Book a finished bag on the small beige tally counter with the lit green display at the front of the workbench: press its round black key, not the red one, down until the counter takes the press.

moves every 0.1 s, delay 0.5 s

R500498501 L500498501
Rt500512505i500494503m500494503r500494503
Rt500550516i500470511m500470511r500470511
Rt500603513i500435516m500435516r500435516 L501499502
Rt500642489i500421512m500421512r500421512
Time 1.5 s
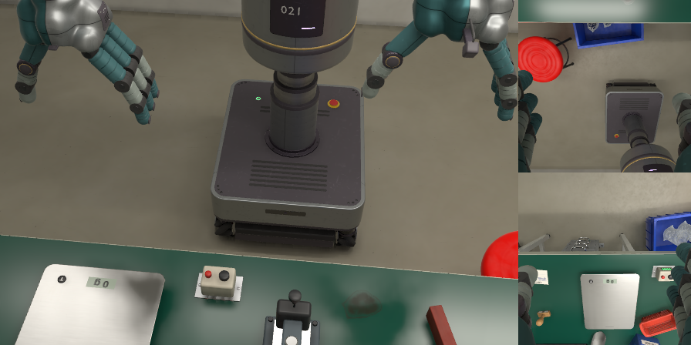C549 R417690465500600500599500490202t500381732i537616735m500616735r463616735e432557567 L580679455500600500401500511202t500620732i537383734m500383734r463383734e598547556

Rt500639462i500429504m500429504r500429504
R501498501t500594460i500458499m500458499r500458499
Rt500539478i500488499m500495500r500488499
Rt500517490i500501499m500479497r500501499
Rt500510491i500486486m500462484r500486486
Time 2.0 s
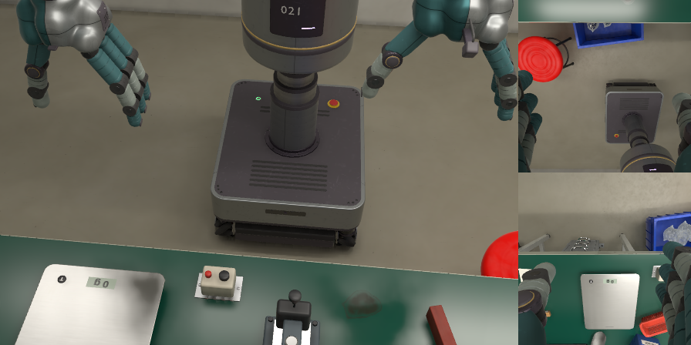C549 R417690465500600500599500490102t500445749i537574749m500574749r463574749e432557567 L580679455500600500401500511202t500620732i537383734m500383734r463383734e598547556

Rt500486500i500488459m500456457r500488459
Rt500477500i500492433m500469431r500492433
Rt500470502i500511441m500475432r500511441
Rt500467510i500511470m500468441r500511470
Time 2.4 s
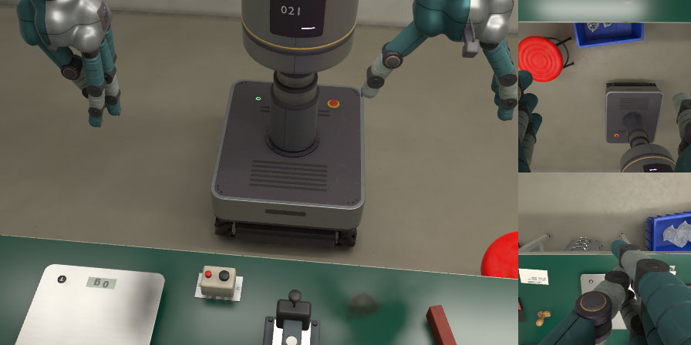C549 R417690465500600500599500490000t500531730i537522750m500551752r463522750e432557567 L580679455500600500401500510202t500620732i537383734m500383734r463383734e598547556

Rt500481505i500508494m500482465r500508494
Rt500491502i500504496m500500492r500504496
Rm500502498
R507501497499500500500t500498502m500500498
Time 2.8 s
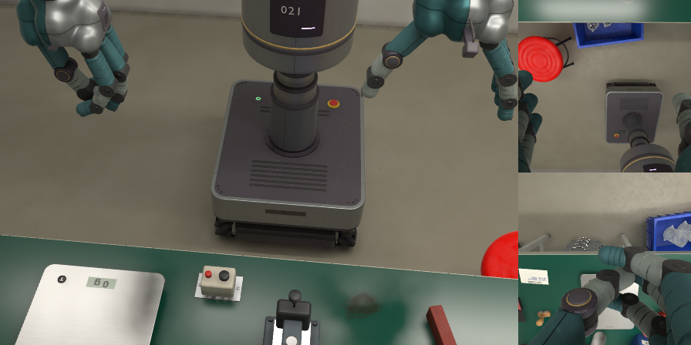C549 R417690465500600500599500490000t500530719i537505695m500549727r463505695e432557567 L580679455500600500401500510202t500620732i537383734m500383734r463383734e598547556

R517506489498500500500m500499499
R529512479497500501500m500499499
R538516471496500501500t500501500m500499499
R543519468495500501500m500499499
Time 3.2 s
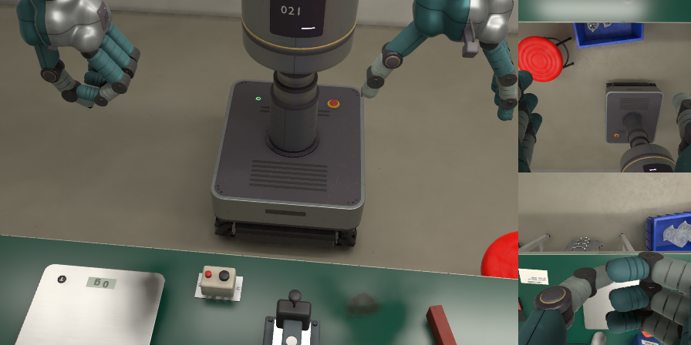C549 R417690465500600500599500490000t500500730i537516676m500520675r463516676e432557567 L580679455500600500401500510202t500620732i537383734m500383734r463383734e598547556

R543521468495500501500t500501500
R543522469494500501500m500499500
R542523469494500500500t500501501m500499500
R542524469494499500500
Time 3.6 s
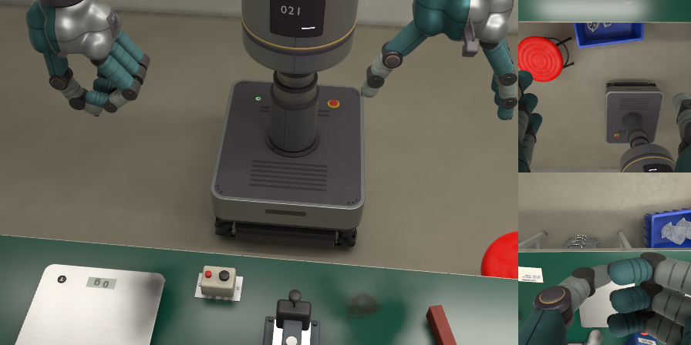C549 R423693460500600498599500490000t500498732i537517674m500520674r463517674e434559564 L580679455501600500401501510202t500620732i537383734m500383734r463383734e598547556

R540526469494499501500t500501500 L500498501
R541527470493500501500
R540529470493500500500
R539529471493500500500
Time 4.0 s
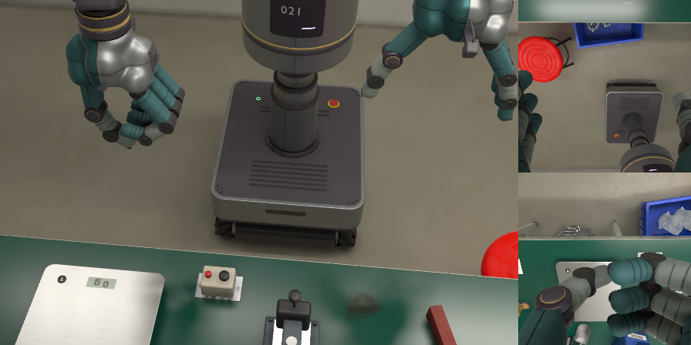C549 R442703445499600492599500489000t500499731i537517674m500519673r463517674e444566552 L580679455500600500401500511202t500620732i537383734m500383734r463383734e598547557

R537531471493500500500
R537533472493500500500
R535535473493499501500
R532532476493499501500
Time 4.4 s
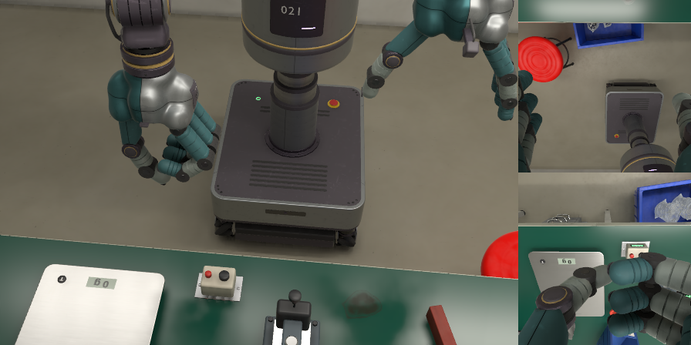C549 R458714432498599487599501489000t500500732i537517674m500518673r463517674e454575542 L580679455500600500401500510202t500620732i537383734m500383734r463383734e598547557

R526527481494500500500
R516516488
R506506496
hold
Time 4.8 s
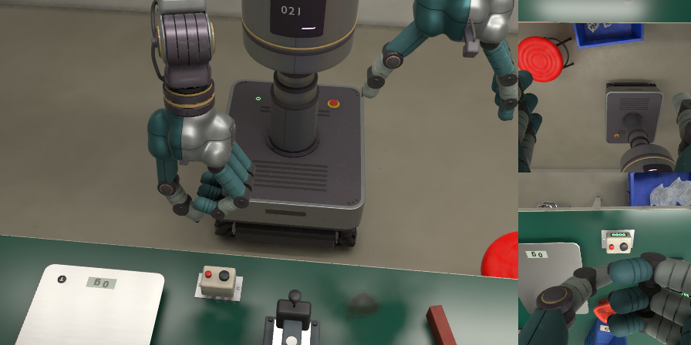C549 R473728420498598481599500489000t500500732i537517674m500518673r463517674e464587533 L580679455500600500401500510202t500620732i537383734m500383734r463383734e598546557

hold
hold
R499499501499500500500
R500499501
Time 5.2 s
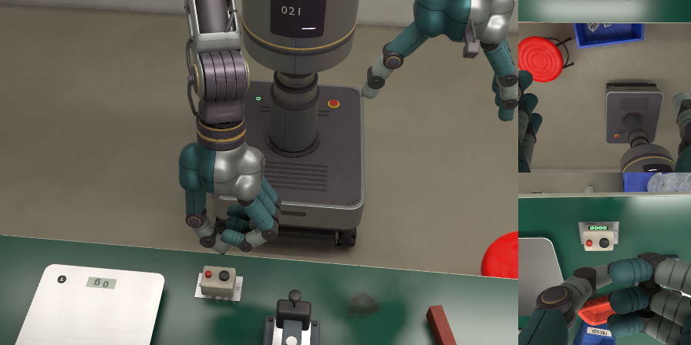C549 R482738413497597476599501489000t500500732i537517674m500518673r463517674e470595529 L580679455500600500401500511202t500620732i537383734m500383734r463383734e598546557

R499508501
R497522501 L500498502
R496536501
R496539500
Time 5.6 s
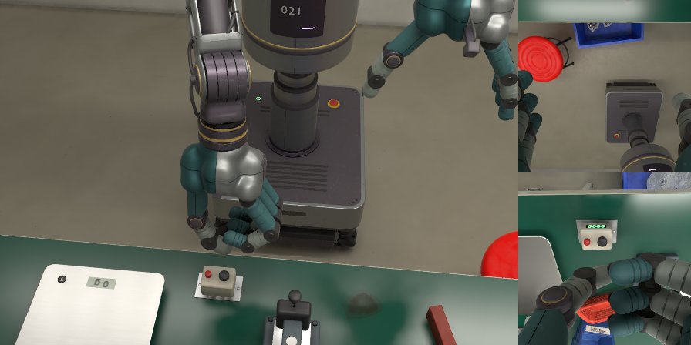C549 R482738413497597475599500489000t500500732i537517674m500518673r463517674e469594529 L580679455500600500401500510202t500620732i537383734m500383734r463383734e598547557

R498532500 L499498501
R499522501
R500513502
R500508502
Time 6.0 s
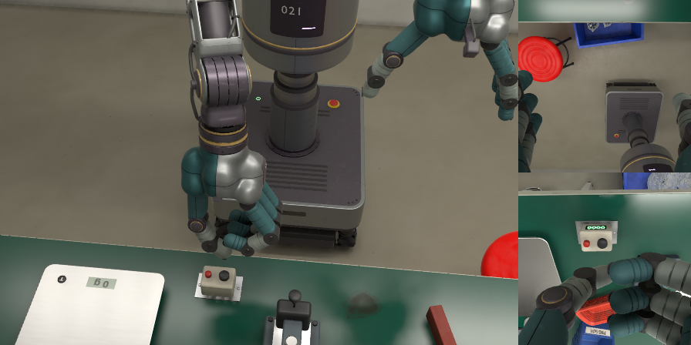C549 R482744413497597475599500489000t500500732i537517674m500518673r463517674e470599527 L580679455500600500401500511202t500620732i537383734m500383734r463383734e598547557

R499506501
R499506501
R500506501t500499501
hold
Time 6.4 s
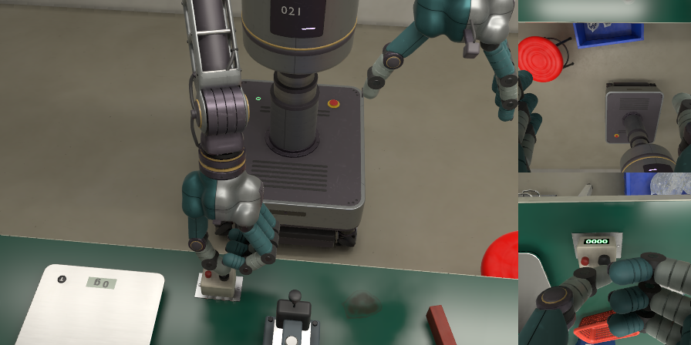C549 R481757412497597475599500489000t500500732i537517674m500518673r463517674e470607524 L580679455500600500401500510202t500620732i537383734m500383734r463383734e598546557

hold
R501490502t500497503
R501473502
R500453501t500497503e501475508
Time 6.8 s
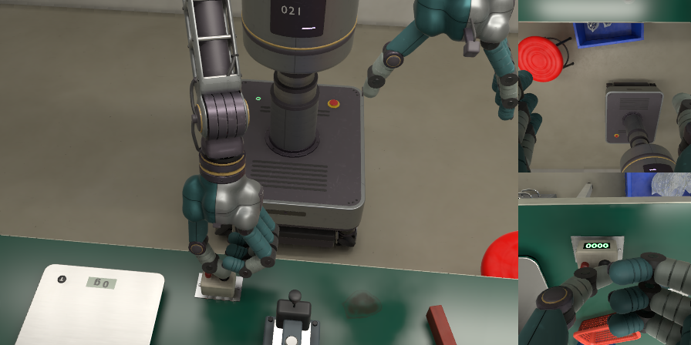C549 R481759412497597474599500489000t500502730i537517674m500518673r463517674e470608524 L580679455500600500401500510202t500620732i537383734m500383734r463383734e598547557

R500443502t500499500e500471510
R500445502t500501499e499475509
R500456501
R500475501
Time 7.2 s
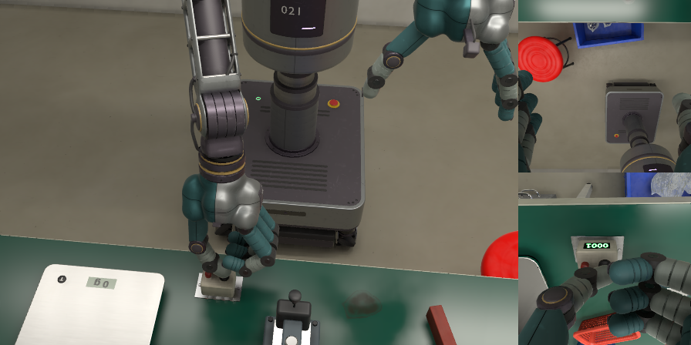C549 R481755412497597474599500489000t500500732i537517674m500518673r463517674e470604525 L580679455500600500401500510202t500620732i537383734m500383734r463383734e598547556

hold
hold
hold
hold
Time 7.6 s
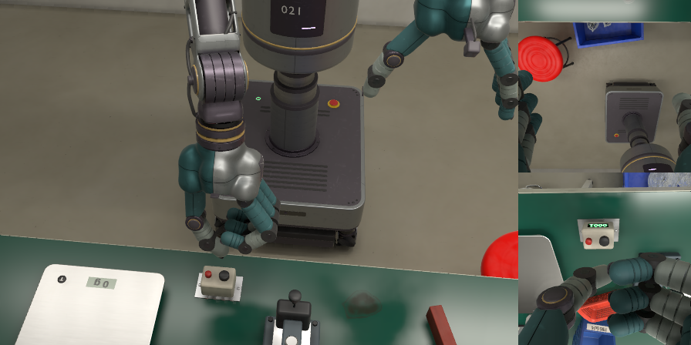C549 R481735413497596473599500489000t500500732i537517674m500518673r463517674e469591530 L580679455500600500401500511202t500620732i537383734m500383734r463383734e598546557

hold
R499497501
R499496502
hold
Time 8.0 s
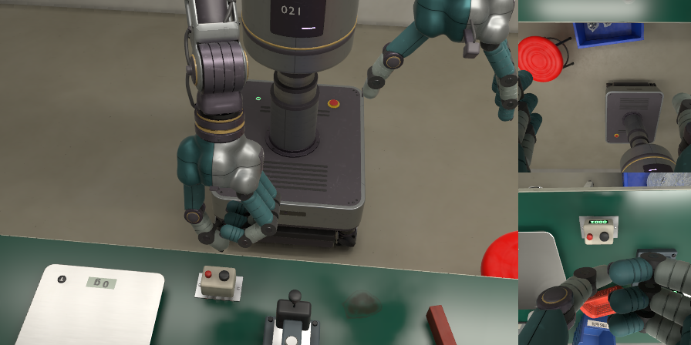C549 R481733413497597474599500489000t500500732i537517674m500518673r463517674e469590531 L580679455500600500401500510202t500620732i537383734m500383734r463383734e598546556

hold
hold
hold
hold
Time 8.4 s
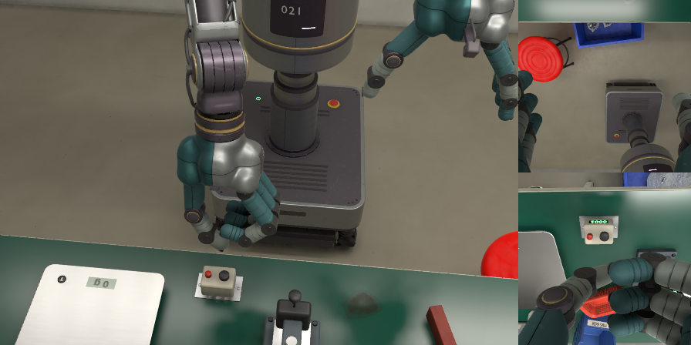C549 R481733413497597474599500489000t500500732i537517674m500518673r463517674e469590531 L580679455500600500401500510202t500620732i537383734m500383734r463383734e598546557

hold
hold
hold
hold
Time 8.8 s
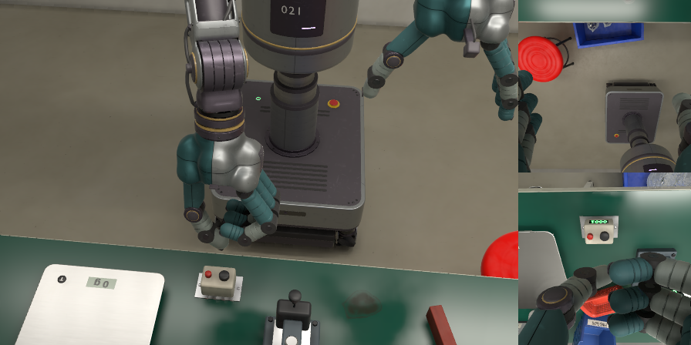C549 R481732413497597474599500489000t500500732i537517674m500518673r463517674e469590531 L580679455500600500401500510202t500620732i537383734m500383734r463383734e598546557

hold
hold
hold
hold
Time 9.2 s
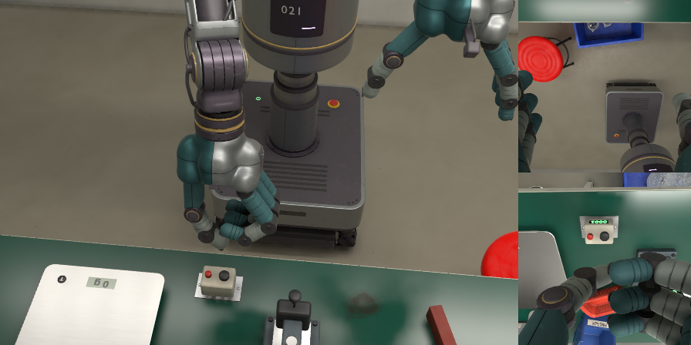C549 R481732413497597474599500489000t500500732i537517674m500518673r463517674e469590531 L580679455500600500401500510202t500620732i537383734m500383734r463383734e598546557

done
